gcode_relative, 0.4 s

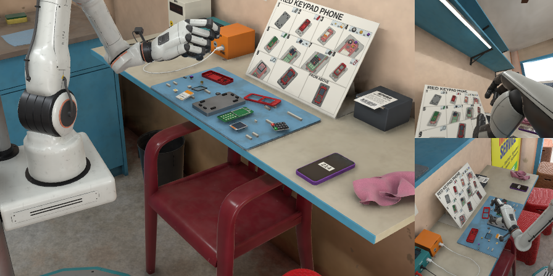R 610 158 182, 92 -15 -36, 22 -56 80, 29, tips 23 32 155, 23 102 156, 9 62 106, -14 57 93, -30 55 85. Base. Camera -131 -1332 791, 37 79 -49, 90 -44 -2

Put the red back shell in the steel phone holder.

G91 G1 X14.0 Y26.1 Z-28.5 A-7.1 B12.5 C6.3 S29.1
